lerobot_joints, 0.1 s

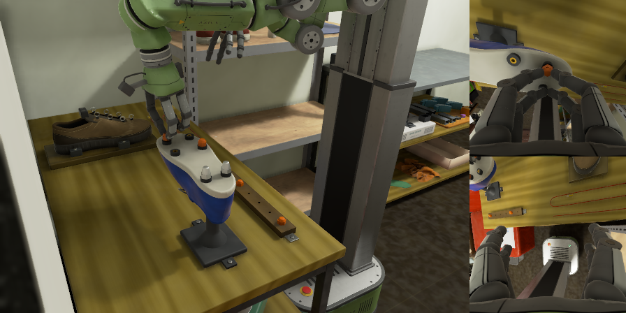R joints 15 -31 27 140 140 155 -152, 344 -164 268, 37 32 -87, 0 -94 -34, 126, tips 18 -74 147, 18 74 147, -18 74 147, -18 -74 147. L joints -5 39 37 17 138 127 -119, 623 143 200, -16 -3 -99, 20 -98 0, 9, tips 18 12 146, 18 -13 146, -18 -7 144, -18 7 144. Torso joints 822. Base. Camera 872 878 538, -43 -77 -47, -88 47 2
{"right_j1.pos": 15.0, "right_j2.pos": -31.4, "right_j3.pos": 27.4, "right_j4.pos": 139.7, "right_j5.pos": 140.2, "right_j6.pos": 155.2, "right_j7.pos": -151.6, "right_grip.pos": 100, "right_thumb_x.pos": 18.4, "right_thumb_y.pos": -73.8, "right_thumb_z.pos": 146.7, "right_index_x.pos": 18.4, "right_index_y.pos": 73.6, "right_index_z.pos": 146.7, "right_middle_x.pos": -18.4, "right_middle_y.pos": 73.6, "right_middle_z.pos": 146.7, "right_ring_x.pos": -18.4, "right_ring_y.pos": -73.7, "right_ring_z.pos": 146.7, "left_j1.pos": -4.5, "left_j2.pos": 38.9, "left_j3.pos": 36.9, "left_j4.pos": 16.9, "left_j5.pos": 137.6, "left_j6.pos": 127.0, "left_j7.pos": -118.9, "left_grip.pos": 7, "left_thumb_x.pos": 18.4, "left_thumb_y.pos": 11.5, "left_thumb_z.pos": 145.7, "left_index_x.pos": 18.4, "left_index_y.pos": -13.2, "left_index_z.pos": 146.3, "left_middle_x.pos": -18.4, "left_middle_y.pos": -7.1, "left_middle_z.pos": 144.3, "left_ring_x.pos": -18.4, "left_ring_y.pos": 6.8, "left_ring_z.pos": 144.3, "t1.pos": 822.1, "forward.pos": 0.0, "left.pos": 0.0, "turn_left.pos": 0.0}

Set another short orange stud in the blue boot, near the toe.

{"right_j1.pos": 15.0, "right_j2.pos": -31.4, "right_j3.pos": 27.7, "right_j4.pos": 139.5, "right_j5.pos": 139.9, "right_j6.pos": 155.5, "right_j7.pos": -151.7, "right_grip.pos": 100, "right_thumb_x.pos": 18.4, "right_thumb_y.pos": -73.8, "right_thumb_z.pos": 146.7, "right_index_x.pos": 18.4, "right_index_y.pos": 73.6, "right_index_z.pos": 146.7, "right_middle_x.pos": -18.4, "right_middle_y.pos": 73.6, "right_middle_z.pos": 146.7, "right_ring_x.pos": -18.4, "right_ring_y.pos": -73.6, "right_ring_z.pos": 146.7, "left_j1.pos": -5.6, "left_j2.pos": 39.9, "left_j3.pos": 36.0, "left_j4.pos": 15.9, "left_j5.pos": 134.2, "left_j6.pos": 126.5, "left_j7.pos": -140.6, "left_grip.pos": 0, "left_thumb_x.pos": 18.6, "left_thumb_y.pos": 6.8, "left_thumb_z.pos": 143.7, "left_index_x.pos": 18.4, "left_index_y.pos": -4.0, "left_index_z.pos": 143.5, "left_middle_x.pos": -18.4, "left_middle_y.pos": -6.2, "left_middle_z.pos": 144.1, "left_ring_x.pos": -18.4, "left_ring_y.pos": 5.9, "left_ring_z.pos": 144.2, "t1.pos": 821.4, "forward.pos": 0.0, "left.pos": 0.0, "turn_left.pos": 0.0}
